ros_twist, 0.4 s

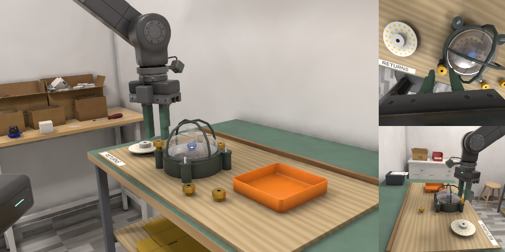R 473 152 93, 0 0 -100, 89 -46 0, 31. Camera 616 -608 298, -9 97 -24, 100 8 -5

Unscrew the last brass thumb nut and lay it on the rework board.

twist: {linear: {x: -0.001, y: 0.001, z: -0.005}, angular: {x: 0.02, y: 0.01, z: -2.08}}
gripper: {position: 0.031}
